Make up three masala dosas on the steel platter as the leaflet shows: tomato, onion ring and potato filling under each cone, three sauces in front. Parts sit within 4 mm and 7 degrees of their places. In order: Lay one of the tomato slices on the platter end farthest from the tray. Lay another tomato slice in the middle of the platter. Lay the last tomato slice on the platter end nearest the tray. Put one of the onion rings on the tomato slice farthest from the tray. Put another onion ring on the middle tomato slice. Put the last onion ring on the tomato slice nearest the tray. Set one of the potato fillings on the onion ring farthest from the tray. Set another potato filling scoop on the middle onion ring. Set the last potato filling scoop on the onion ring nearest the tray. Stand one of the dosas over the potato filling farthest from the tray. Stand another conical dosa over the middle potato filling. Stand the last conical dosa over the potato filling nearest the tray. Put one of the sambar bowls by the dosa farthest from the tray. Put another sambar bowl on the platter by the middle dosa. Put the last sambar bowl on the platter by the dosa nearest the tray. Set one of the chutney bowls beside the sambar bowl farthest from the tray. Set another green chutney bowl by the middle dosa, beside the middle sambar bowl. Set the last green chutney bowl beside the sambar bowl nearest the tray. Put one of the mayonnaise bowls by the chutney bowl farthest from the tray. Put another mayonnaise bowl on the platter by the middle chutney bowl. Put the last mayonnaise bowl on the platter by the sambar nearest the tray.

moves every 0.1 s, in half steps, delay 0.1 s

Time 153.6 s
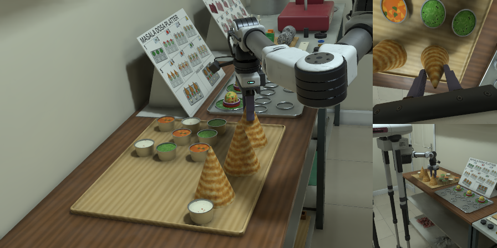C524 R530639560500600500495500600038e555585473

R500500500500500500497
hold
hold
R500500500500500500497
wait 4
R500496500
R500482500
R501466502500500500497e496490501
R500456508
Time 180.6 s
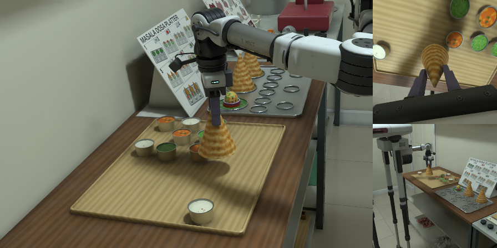C524 R507624531500600499495501600037e568576464

R517492610
R517492610e426496546
R517490612e423492555
R517490610e422494561
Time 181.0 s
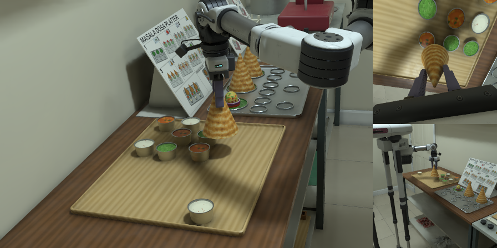C524 R511622554500600500495500600037e552574474

R517490610e424490567
R519492609
R519492609
R517492610
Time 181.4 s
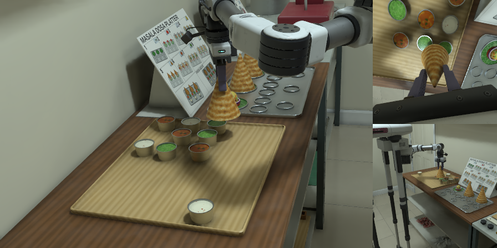C524 R515620577500600499495501600037e536571490

R517490610
R517490610502500499500
R519490609
R519490609e457492607
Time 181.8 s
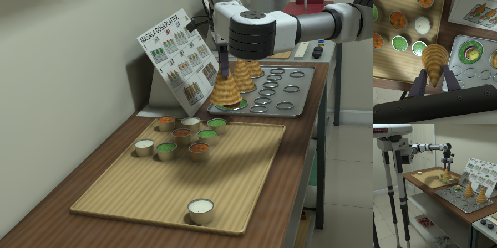C524 R519618600500600500494500600037e524568510

R517492610e464492609
R516494608e472494607
R516504600
R515516585
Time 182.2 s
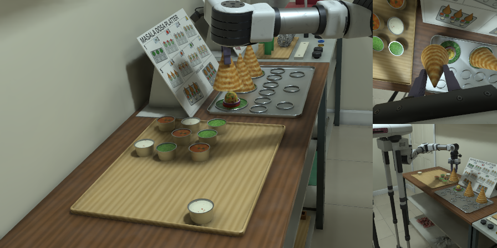C524 R522617622500600500495500600037e518567532

R510534562
R506546540
R502558520
R500562508
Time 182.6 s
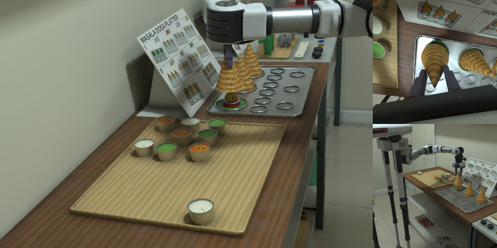C524 R524626632500600500494500600037e517570541

R500558500
R500550500
R500538500
R502528499
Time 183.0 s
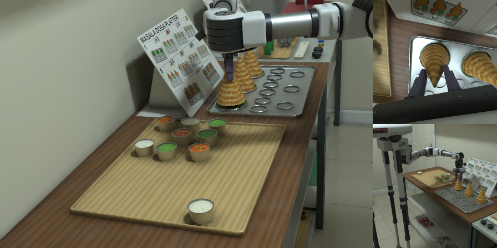C524 R524637632500600500494500600037e517576541

hold
R499504498
hold
hold
R500500500500500500519
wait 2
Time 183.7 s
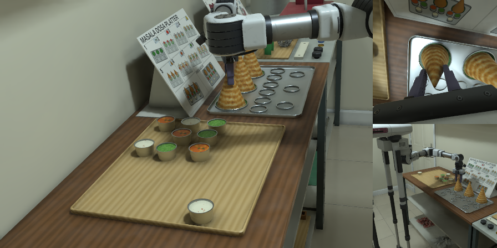C524 R524639632500600500494500600037e517577541

hold
hold
hold
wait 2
R500474500500500500510
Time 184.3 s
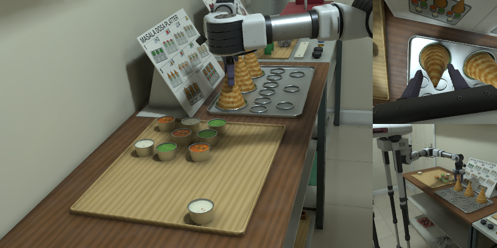C524 R524639632500600500494500600056e517577541

R498446499
R492418488e501464491
R484410474e503462476
R465434446e506472446
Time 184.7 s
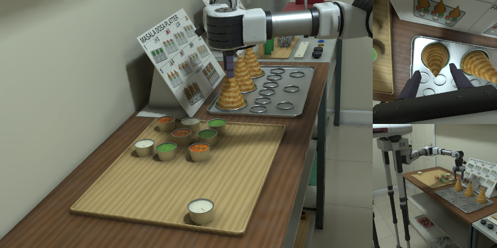C524 R523626630500600500495500600066e517570539

R448472420e511488426
R440514407e515512412
R440536407e518526415
R443548409
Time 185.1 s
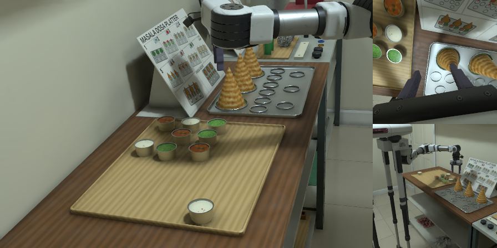C524 R512622614500600500494500600066e520571521

R444548411
R441548409
R441548409498500501500
R441548409
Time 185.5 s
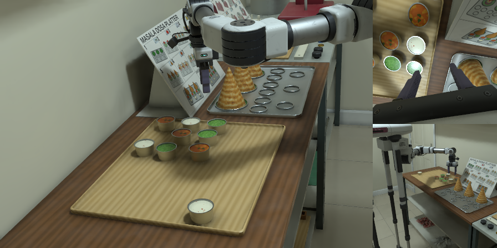C524 R500633595500600500495500600066e526576506

R442546411
R445544414
R449540421
R460532437e520522471
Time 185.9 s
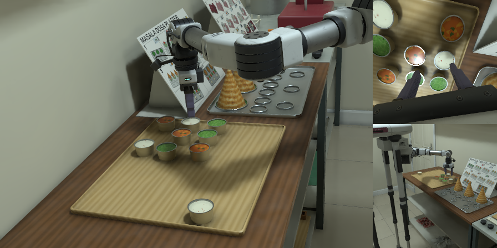C524 R488642577500600500494500600066e532580496

R472522456e513516481
R487512479
hold
R500500500
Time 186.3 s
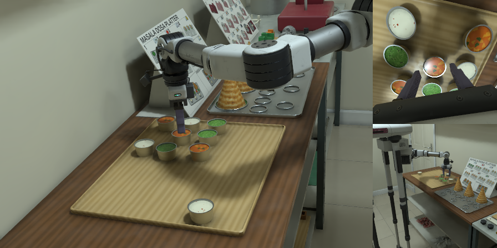C524 R483646570500600500495500600066e533582494

hold
R500504500500500500497
R500518500
R500534500
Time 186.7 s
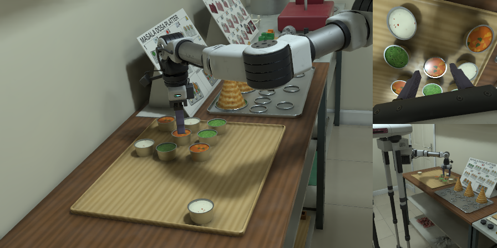C524 R483648569500600500494500600066e533582494

R501540502
R501532502500500500497
R500518500
R500506500500500500497
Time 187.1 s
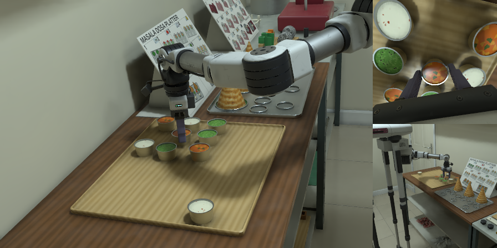C524 R483654570500600500494500600060e533585495

R500500500
R500500500500500500497
hold
R500500500500500500497
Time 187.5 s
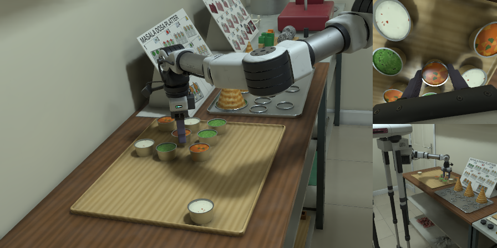C524 R483654570500600500495500600055e533586495

R500494500
R502474501
R505452503
R515446508
R525452513
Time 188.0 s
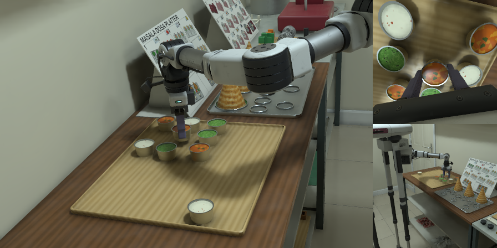C524 R484648570500600500494500600054e533582494

R518470511
hold
R501500502
hold
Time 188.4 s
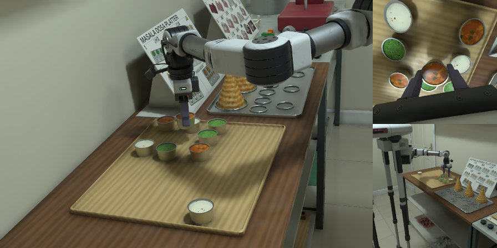C524 R487643572500600500495500600054e533580494

hold
hold
R521492513
R546486526
R572486543
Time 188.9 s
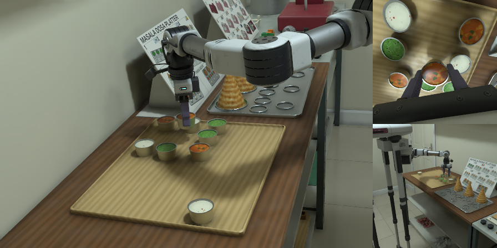C524 R490642574500600500495500600054e533579494

R588490555
R596496563500500500500e487506519
R599500564e483510526
R598500568e476512539
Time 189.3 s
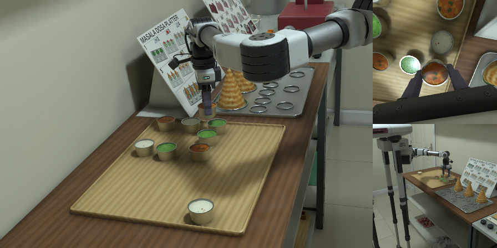C524 R508641585500600500495500600054e531580498

R595500571e470506553
R590502575
R587500578
R583500581502500499500
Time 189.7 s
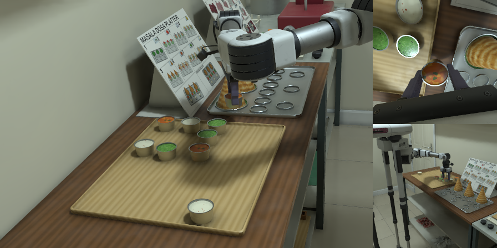C524 R528641600500600499494501600054e524581511

R581500586
R574500591
R569500596
R564500600
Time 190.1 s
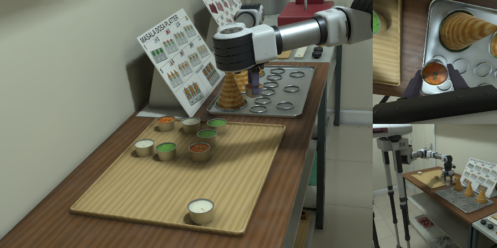C524 R544641618500600500494500600054e518581534

R558500601
R550500604e506512624
R545500607e514510621
R540502611
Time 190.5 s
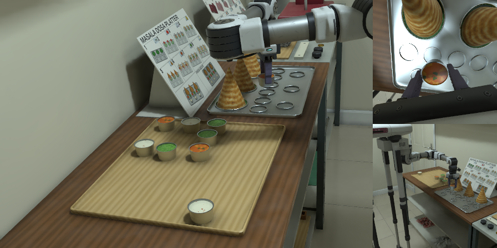C524 R556641639500600499494501600054e518583560

R536500612
R530500612
R528500613500500500500
R525502609
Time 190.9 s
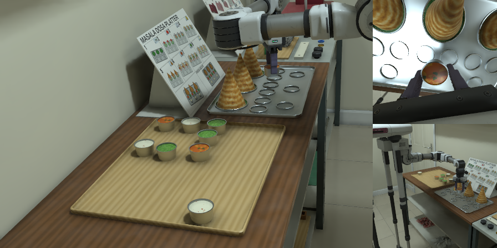C524 R563641663500600499494501600054e526582584

R521506602
R515520583
R508538562
R503550539
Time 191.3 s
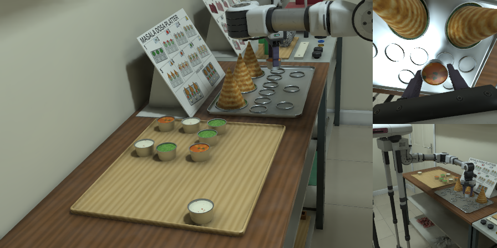C524 R568644683500600499494501600054e535583600

R500550519
R500540506
R498528501
R500514500
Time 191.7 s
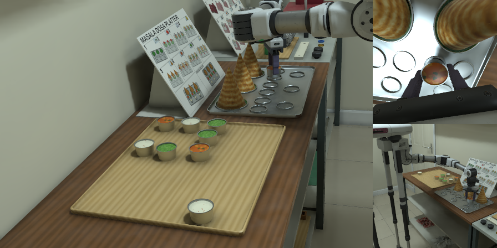C524 R568653687500600500494500600054e537587602

hold
R500500500
hold
R500502500500500500512
hold
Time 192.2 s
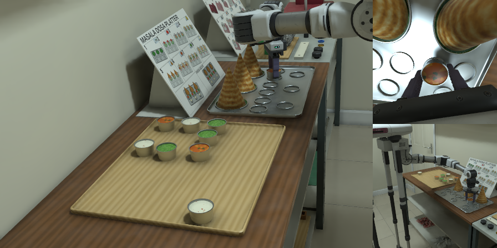C524 R568654687500600500494500600054e537588602

hold
R500500500
hold
hold
R498476499
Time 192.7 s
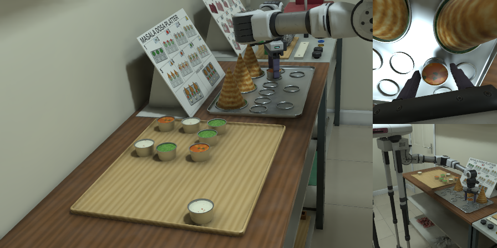C524 R568654686500600500494500600066e537588601

R496454493
R491436469
R484436442e461480449
R474456416e449490423
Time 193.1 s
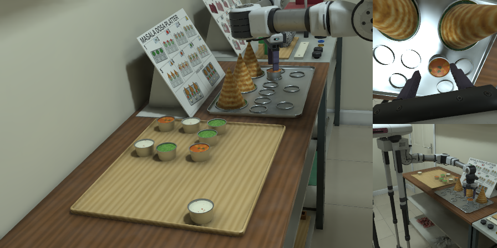C524 R566643680499600500494500600066e532583596

R470484401
R467500393499500498500
R467502393
R465504393
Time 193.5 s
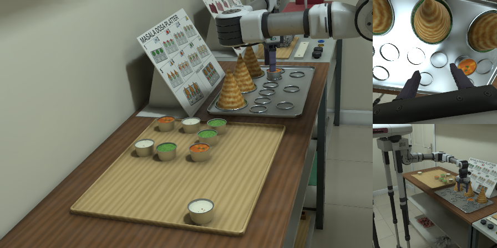C524 R560641659500600500494500600066e522583576

R464504394
R464504394
R462502395
R460502395
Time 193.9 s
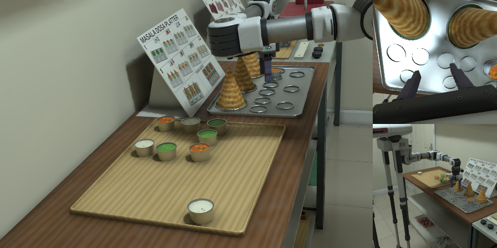C524 R552642637500600500494500600066e517583553

R456502396
R454502397e509504378
R453502399
R453504399
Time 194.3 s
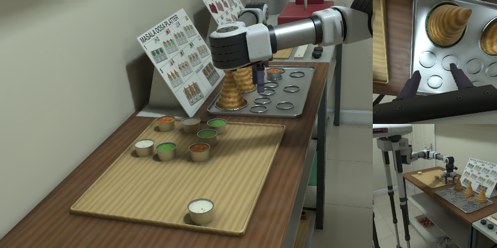C524 R543642615501600500494500600066e519583527

R449504401499500502500
R448502403
R444502404
R442502405
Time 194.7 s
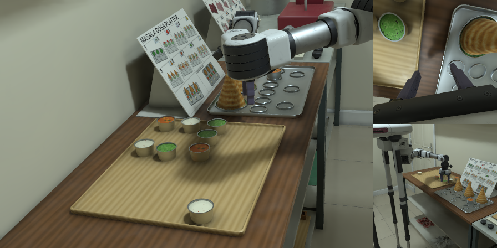C524 R532643595500600500494500600066e527581504

R440502405e554498410
R439502408
R437502408
R437500408
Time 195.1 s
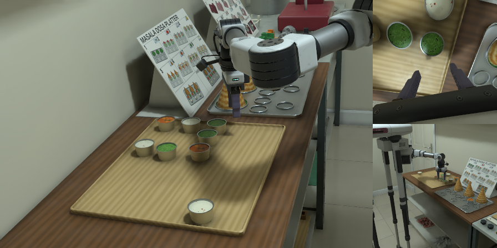C524 R519643576500600500494500600066e539580487

R435502409
R433502412
R434504413e536500468
R438508419e532506474
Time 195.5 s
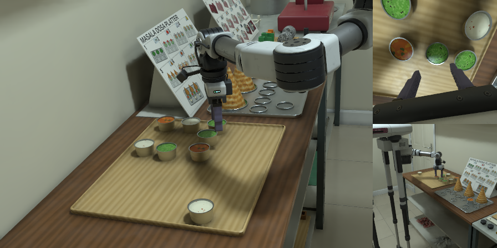C524 R505643557500600500494500600066e548578477

R444512425
R455512443498500501500
R469512461
R484508482
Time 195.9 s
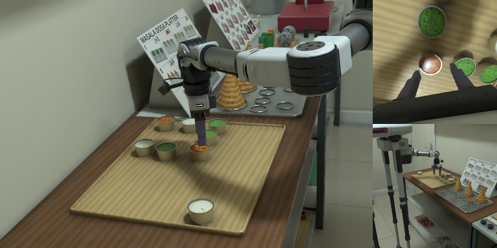C524 R495646545500600500494500600066e552579474

hold
R500500500
hold
R500502500500500500497
R500518500
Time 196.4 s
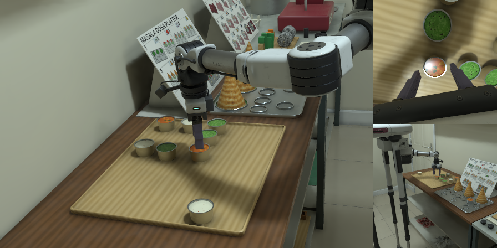C524 R495646544500600500494500600066e552579474

R500534500
R500538500
R502532499500500500497
R500518500
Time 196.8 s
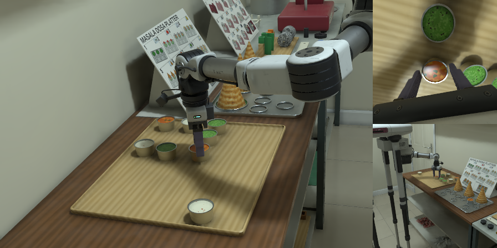C524 R495653544500600500494500600060e552583475

R500506500500500500497
hold
R502500499500500500497
hold
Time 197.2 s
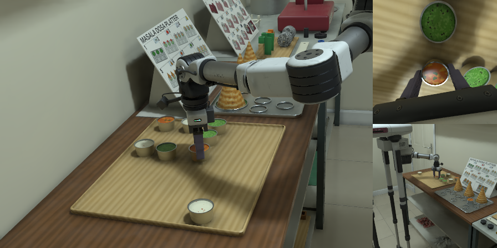C524 R495654544500600500494500600055e552583475

R500500500500500500497
R500498500
R500482500
R501462504
R510444520
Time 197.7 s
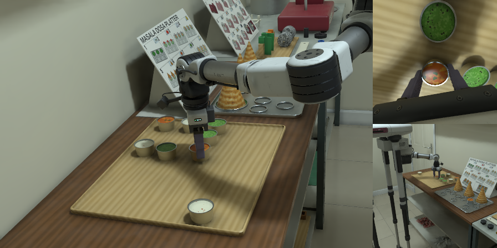C524 R495652544500600500494500600054e552581474

R519438536
R523454541
R522478537
R513494523
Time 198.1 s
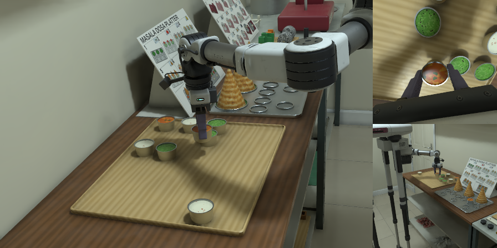C524 R499641551500600500495500600054e549577476

R505498509
hold
hold
R510494518
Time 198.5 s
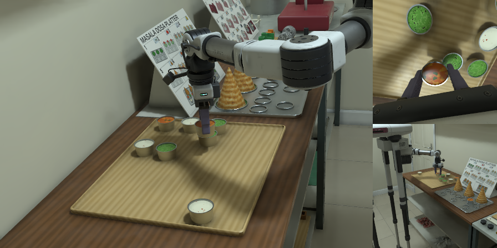C524 R500641553500600500494500600054e549576477

R523490541e482502516
R537488568e470504526
R549492585
R554492596
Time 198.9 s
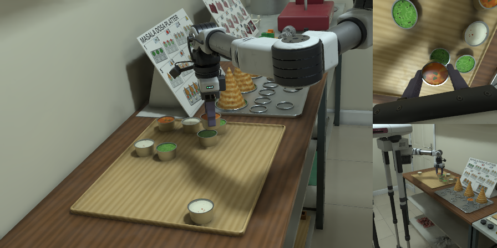C524 R507639565500600500495500600054e543577482

R554494596
R554496596502500499500
R554496596
R554496596
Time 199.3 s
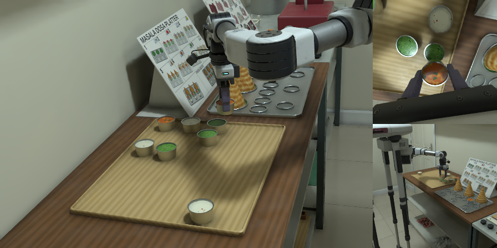C524 R519638585500600500494500600054e532576496

R554496596
R554496596e455506591
R554494596e459510600
R554496596e465508605
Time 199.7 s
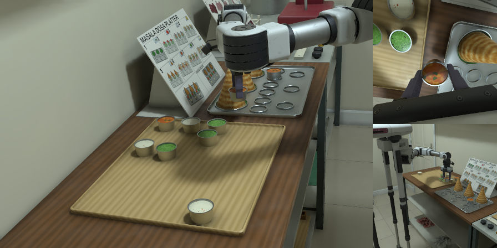C524 R530637605500600499495501600054e522577515

R554496596
R554502596
R554504596
R554512594
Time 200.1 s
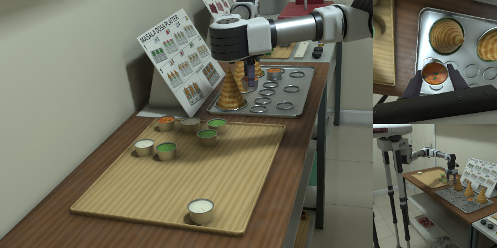C524 R541637625500600499495501600054e517578538

R553516593
R550520587
R543522581
R534532565
